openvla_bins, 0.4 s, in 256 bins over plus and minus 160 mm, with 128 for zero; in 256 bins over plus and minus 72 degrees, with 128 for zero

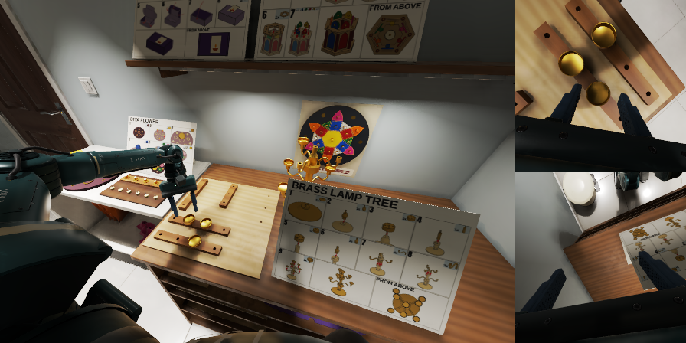R 498 97 108, 0 83 56, -91 -24 35, 110. L -258 142 622, 14 96 25, -93 22 -30, 56. Base. Head 25 35. Camera 557, 0 -82 -57

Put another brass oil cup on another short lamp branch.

128 128 128 128 128 128 255 128 136 134 128 128 128 129 128 128 128 128 128
